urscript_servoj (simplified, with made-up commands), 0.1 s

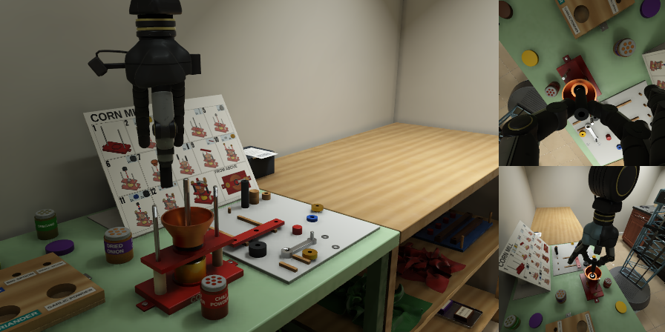R joints 4 47 -2 103 2 31 47, 723 -64 250, 0 0 -100, 59 -81 0, 13, tips 0 -20 175, 30 98 175, 0 16 177, -30 95 177. Torso joints 811. Camera 320 546 431, 37 -89 -28, -92 -38 -1
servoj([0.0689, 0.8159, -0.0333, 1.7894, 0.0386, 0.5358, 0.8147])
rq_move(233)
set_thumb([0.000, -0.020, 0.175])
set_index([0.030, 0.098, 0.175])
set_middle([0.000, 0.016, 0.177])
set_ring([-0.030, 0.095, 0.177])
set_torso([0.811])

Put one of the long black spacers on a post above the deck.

servoj([0.0473, 0.7954, 0.0048, 1.8093, -0.0081, 0.5352, 0.7303])
rq_move(255)
set_thumb([0.000, -0.008, 0.170])
set_middle([0.000, -0.004, 0.168])
set_ring([-0.030, 0.095, 0.176])
